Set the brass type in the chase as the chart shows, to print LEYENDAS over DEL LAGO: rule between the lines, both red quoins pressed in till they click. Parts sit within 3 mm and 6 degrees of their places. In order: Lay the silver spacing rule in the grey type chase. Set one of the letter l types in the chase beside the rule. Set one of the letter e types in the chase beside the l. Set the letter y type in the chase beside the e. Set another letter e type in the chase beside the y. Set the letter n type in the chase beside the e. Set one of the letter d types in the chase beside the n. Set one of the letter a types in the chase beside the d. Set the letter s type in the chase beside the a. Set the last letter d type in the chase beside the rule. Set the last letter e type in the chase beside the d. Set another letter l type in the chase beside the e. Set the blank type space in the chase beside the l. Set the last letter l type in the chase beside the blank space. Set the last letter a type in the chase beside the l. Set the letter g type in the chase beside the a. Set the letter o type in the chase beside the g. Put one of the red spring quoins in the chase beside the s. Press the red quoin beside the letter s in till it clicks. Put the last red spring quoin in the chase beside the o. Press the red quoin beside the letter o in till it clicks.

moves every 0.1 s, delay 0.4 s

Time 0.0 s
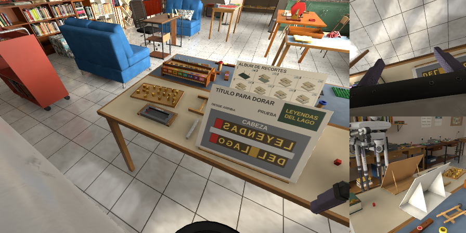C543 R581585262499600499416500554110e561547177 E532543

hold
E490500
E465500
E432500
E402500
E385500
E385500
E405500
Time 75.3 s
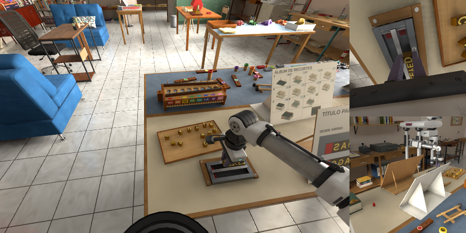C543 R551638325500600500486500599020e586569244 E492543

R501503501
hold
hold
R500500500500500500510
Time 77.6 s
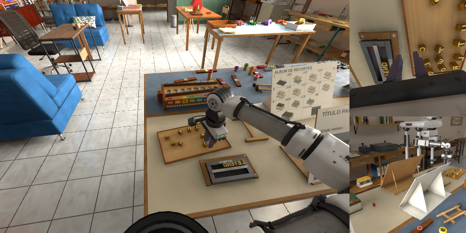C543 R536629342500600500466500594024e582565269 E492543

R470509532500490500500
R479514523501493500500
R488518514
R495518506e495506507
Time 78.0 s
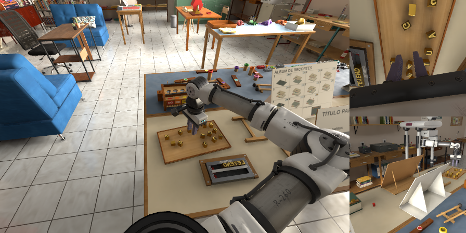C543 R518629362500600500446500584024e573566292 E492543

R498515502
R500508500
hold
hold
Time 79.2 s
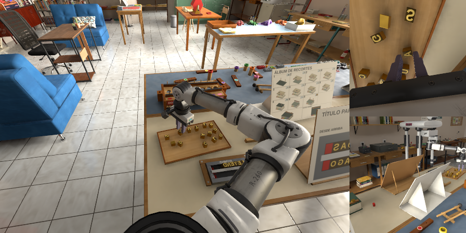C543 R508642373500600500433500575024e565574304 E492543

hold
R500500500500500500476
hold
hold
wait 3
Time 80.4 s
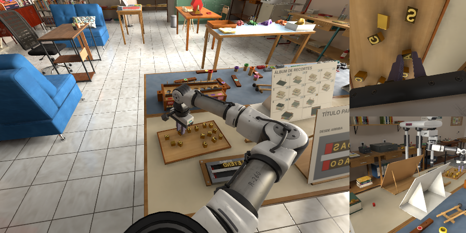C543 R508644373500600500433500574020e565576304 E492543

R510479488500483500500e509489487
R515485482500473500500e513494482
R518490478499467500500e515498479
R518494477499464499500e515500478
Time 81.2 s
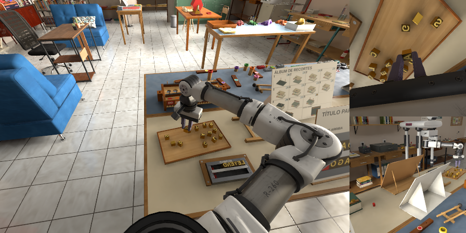C543 R515630364500600500408500539020e570569296 E492543

R519500477500463499500
R519500477500463499500e511503473
R519500478499463499500e510501473
R519500478499462500500e509502472
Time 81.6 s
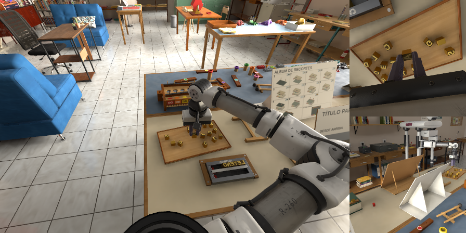C543 R523629354500600500401500485020e577569285 E492543

R519500477500462500500
R519500477500463500500
R519502477500463499500
R519503478500463499500e505504470
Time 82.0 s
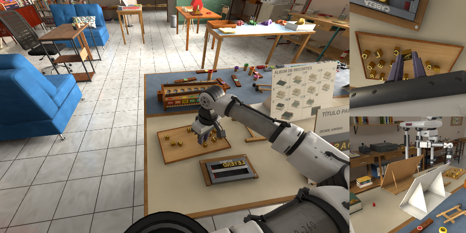C543 R531629344500600500424500435020e582571273 E492543

R518504479500465499500e504502470
R517505479499468500500
R515509481499476500500
R512513485500485500500
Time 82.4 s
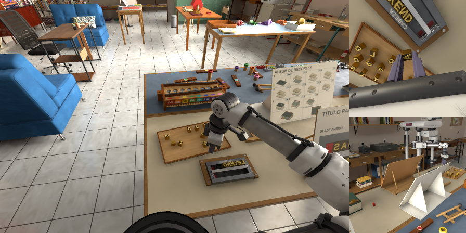C543 R539629334500600501469500405020e585574259 E492543

R507515492500493500500
R503513497
R501508500
R500503500500500499500
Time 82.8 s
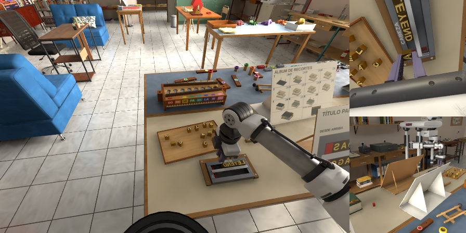C543 R546632326499600500510500400020e586576247 E492543

hold
hold
R500502501500500501500
R499505501
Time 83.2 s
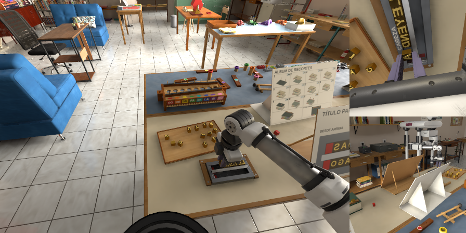C543 R547637325500600500513500401020e586580244 E492543

R500510499
R500512497
R501511498
R501508500
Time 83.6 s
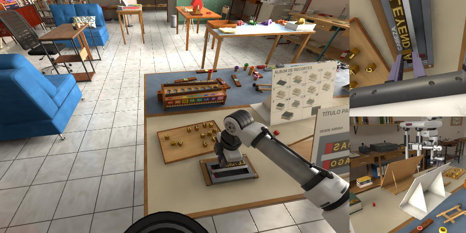C543 R547638325499600500514500401020e586580244 E492543

R501505501
R500503500
R500501500
hold
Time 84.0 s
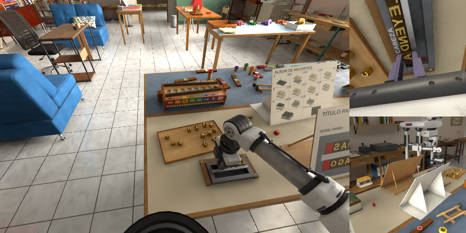C543 R547642324499600500514500401020e586582244 E492543

hold
R500500500500499500510
R500500500500499500504
hold
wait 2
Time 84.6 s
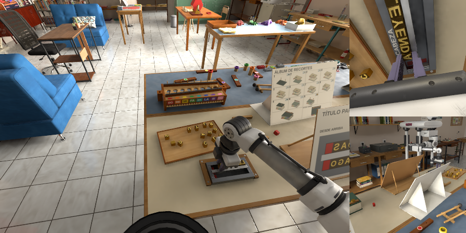C543 R547643324499600500514500401020e586583244 E492543

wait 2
R500490500500501500500
R498479502500502500500e501486502
R489473508500508500500
R479472515500517500500
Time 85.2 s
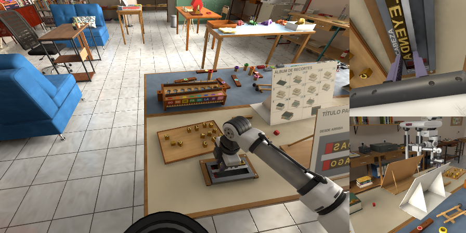C543 R547643324499600500515500401024e586583244 E492543

R467477524500526500500
R458484529500532500500e493485552
R453492533500535501500e489489557
R453497533500536501500e485490556
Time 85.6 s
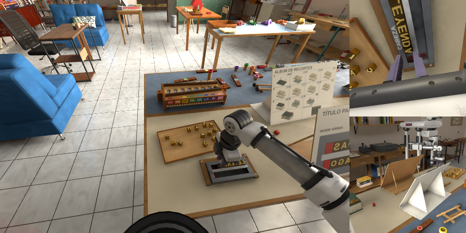C543 R545636326499600500509500400024e586579246 E492543

R453499533500536500500
R453500533500536500500
R452501533501537501500
R453503533501536501500e470496549
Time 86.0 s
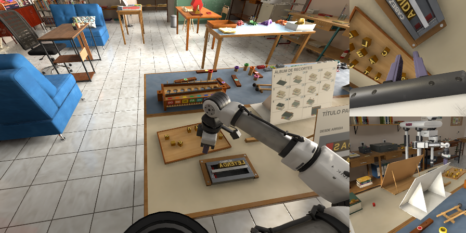C543 R529629338500600500466500406024e584573267 E492543

R456505531500533501500
R461509527500529500500
R471515520500519500500
R482518513501510500500
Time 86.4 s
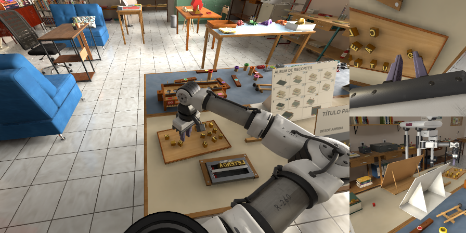C543 R509629352500600500423500437024e574571291 E492543

R492518506
R497515502e500505501
R500509500
hold
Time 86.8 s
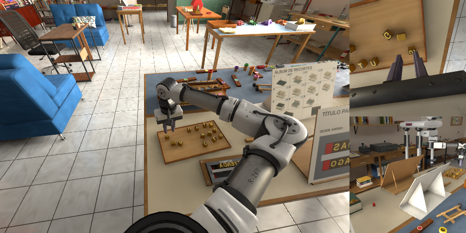C543 R493633364500600499404500473024e562572307 E492543

hold
hold
R501505501500499501500
R500510501
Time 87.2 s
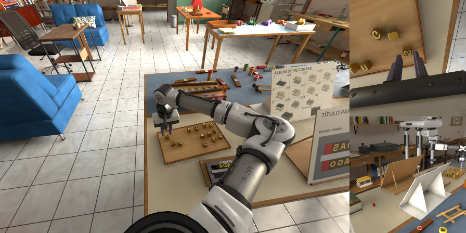C543 R491640366500600500403500476024e560575310 E492543

R500513500
R500511500
R500506500
R500502500
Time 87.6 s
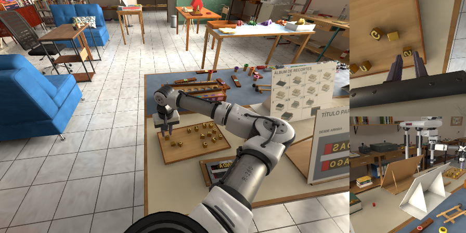C543 R491641366499600500403499475024e560576309 E492543

hold
hold
R500500500500499500476
hold
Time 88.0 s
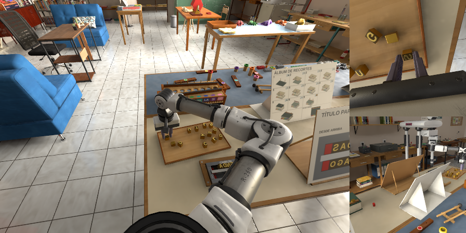C543 R491645366499600500403499475024e560579309 E492543

R500500500500500500500
hold
hold
hold
R500498500
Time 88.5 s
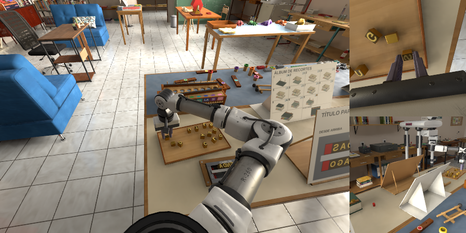C543 R491645366499600500403499474024e560579309 E492543

R500490500
R500482500
R502476499500499500500e501485498
R506475496500497500500
R516477488500490500500
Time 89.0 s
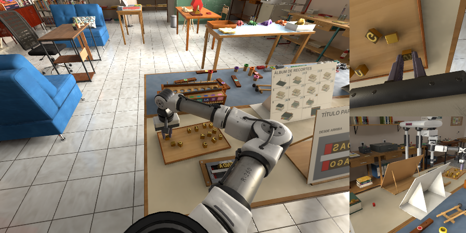C543 R491645366499600500403499474020e560579309 E492543

R526482480500481500500
R535488474499473499500
R539493470499467499500e528498461
R541497468500465500500e528500455
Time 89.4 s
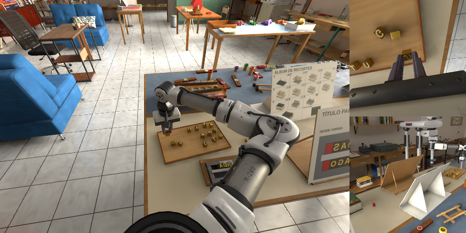C543 R492635365499600500404500472020e561573308 E492543

R541498468500465500500
R541499468500465499500
R542500468499465499500
R542501468499466499500e517505448
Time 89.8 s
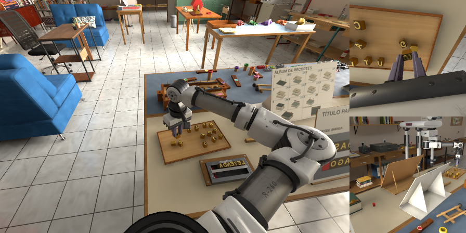C543 R505629354500600500421500439020e572571294 E492543

R541503469500466499500e513506448
R538505471500468499500e509505451
R533507474500473499500
R525511481500482500500
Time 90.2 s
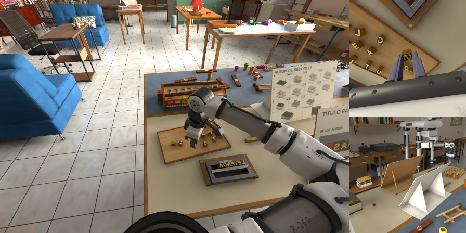C543 R523629340500600500461500408020e582573273 E492543

R516514488499491500500
R508514494
R502513498
R500508500
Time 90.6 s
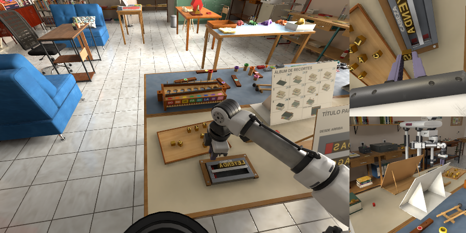C543 R539631327500600500506500400020e586576251 E492543

hold
hold
R500502500501499500500
R500505500
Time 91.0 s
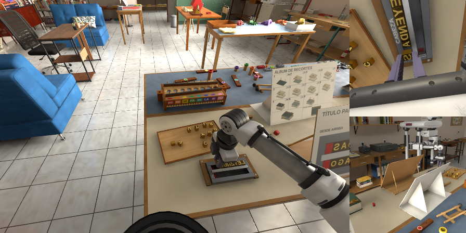C543 R543637324500600500514500401020e586580246 E492543

R500509499
R500511498
R501511498
R501508500
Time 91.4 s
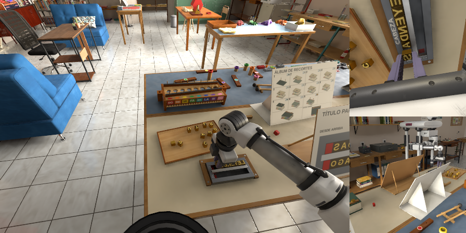C543 R543638324500600500515500401020e586580246 E492543

R501505501
R501503501
hold
R501500500
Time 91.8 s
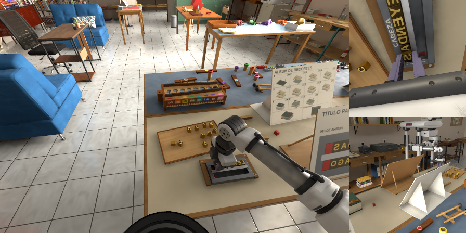C543 R543642324500600501515501401020e586583245 E492543

hold
hold
hold
R500500500500500500510
R500500500500500500504
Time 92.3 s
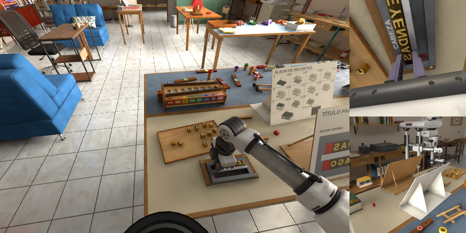C543 R543643324500600500515500401020e586584245 E492543

hold
hold
hold
hold
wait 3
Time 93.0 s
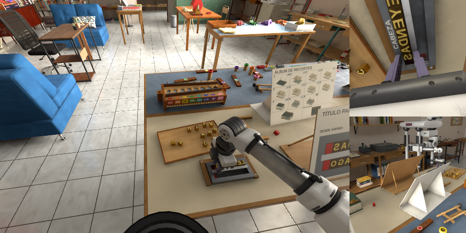C543 R544643324500600500515500401030e586584245 E492543

hold
hold
hold
R500493500
R501485502
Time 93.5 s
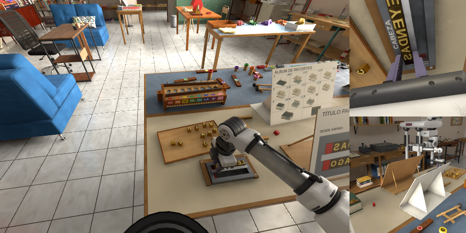C543 R544643324500600500515500401024e586584245 E492543

R503483509500502500500e500487509
R506485520500504500500
R511488532500506500500
R515491541500507500500
R516495546500508500500
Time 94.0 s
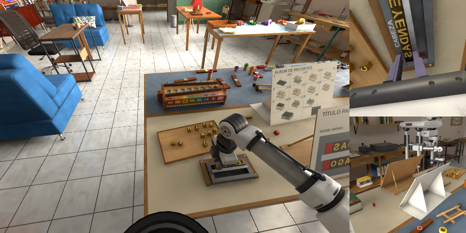C543 R544639325500600500514500401024e586582245 E492543

R516497548500509500500e494496537
R516498546500509500500e492496537
R515499543500508499500e491498535
R513501536500506499500e492501528
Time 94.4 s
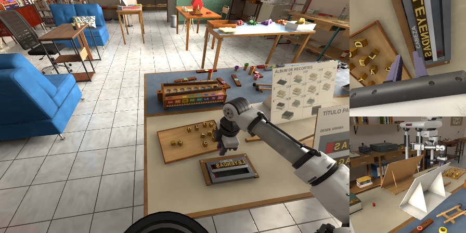C543 R549634339500600500505500400024e586578255 E492543

R510503528501505499500e493499520
R507506518
R504508510
R502510504500500500500
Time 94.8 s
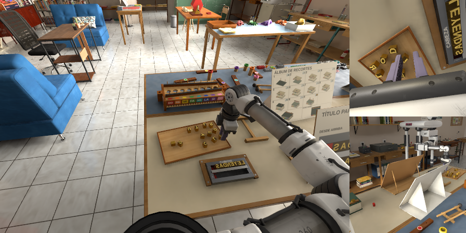C543 R556634358500600499493499400024e583579271 E492543

R500511501
R500507500
hold
hold
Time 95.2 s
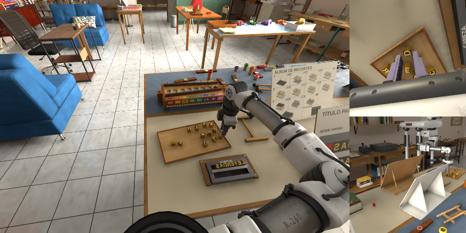C543 R559636365500600500490500401024e580579278 E492543

R500500500
R500501500
R500506501500502500500
R500510501500504500500
R500512501
R500511500500501500500
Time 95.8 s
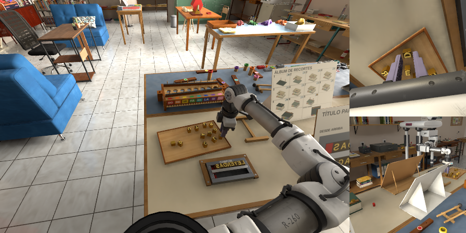C543 R559639365500600500489500401024e580580278 E492543

R500507500
hold
hold
hold
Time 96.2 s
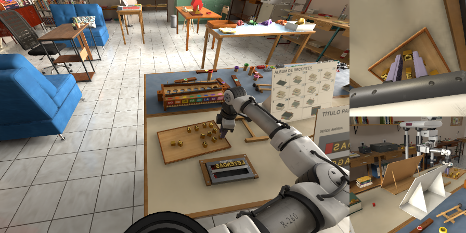C543 R559642365500600500486500401024e580582279 E492543

R500500500501500500476
hold
hold
hold
hold
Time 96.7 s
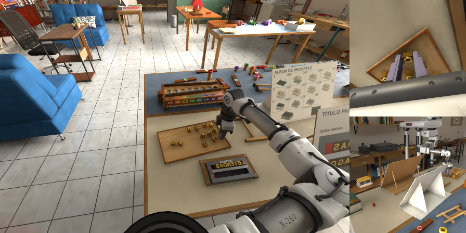C543 R559644365500600500486500401024e580584279 E492543

hold
R500495500
R500486500
R500479499500501500500
R501479497499502500500e501486499
R502483493499507500500
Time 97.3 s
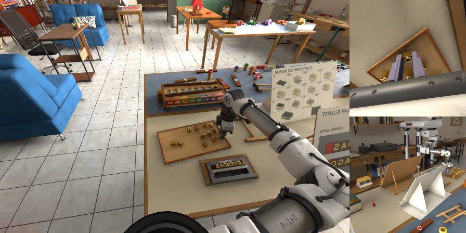C543 R559644365500600501486501401020e580584278 E492543

R504489487500516500500
R505494483500525501500
R506496482500532501500e506496481
R506497482500535500500
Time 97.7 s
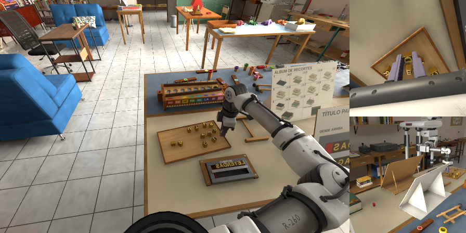C543 R559637365500600500484500401020e580580278 E492543

R506498481500536500500
R506499481500537500500
R506499481500537501500e504499482
R506499482500536501500e504497481
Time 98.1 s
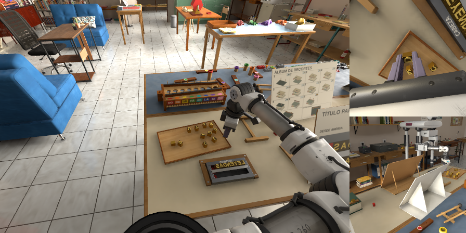C543 R561634358500600500452500412020e583578271 E492543

R506500482500536500500e503496482
R506501481499537500500e503499481
R506500481499537501500e502499482
R506498482500536501500e502497481
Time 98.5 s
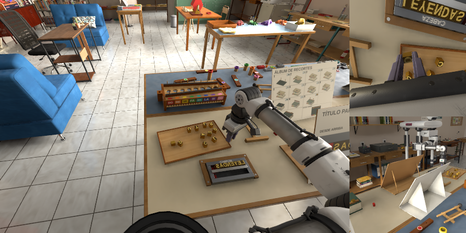C543 R563633350500600501414500450020e585578263 E492543

R506500481500536500500e502498479
R506500482500536500500e501498481
R505501482500537501500e501502480
R506500482500537501500e500499481
